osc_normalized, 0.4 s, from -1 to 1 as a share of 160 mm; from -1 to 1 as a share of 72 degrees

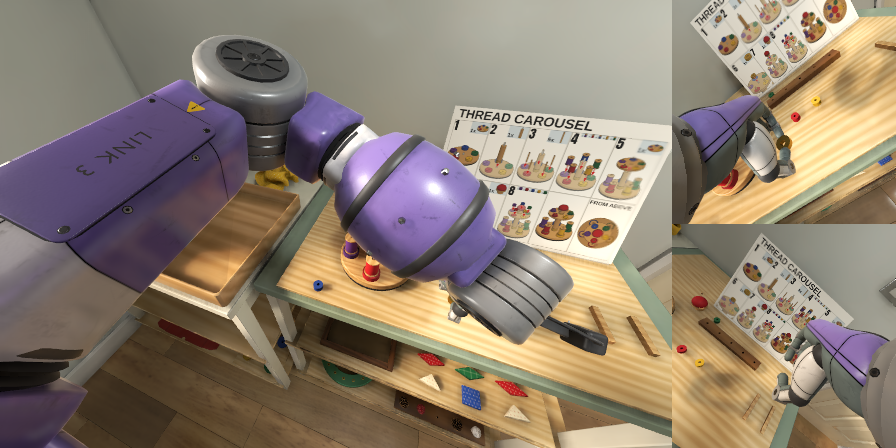R 534 -345 232, 0 0 -100, 99 17 0, 12, tips 17 28 106, 18 66 108, 6 43 74, -10 40 66. L 445 -101 64, 0 0 -100, -100 7 0, 9, tips 17 -30 106, 18 -63 108, 6 -43 67, -10 -40 59. Base. Head 20 43. Camera 190 28 438, 69 24 -68, 33 -94 0

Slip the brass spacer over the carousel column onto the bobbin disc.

[0.000, 0.000, 0.000, 0.000, 0.000, 0.000, 0.74, 0.000, 0.000, 0.000, 0.000, 0.000, 0.000, 0.000, 0.000, 0.000, 0.000, 0.000, 0.000, 0.162, 0.260, 0.564, 0.001, -0.002, -0.064, 1.00, 0.000, 0.000, 0.000, 0.003, 0.007, -0.004, 0.000, 0.000, -0.015, 0.000, -0.009, -0.011, 0.000, 0.000, 0.000, 0.000, 0.000]
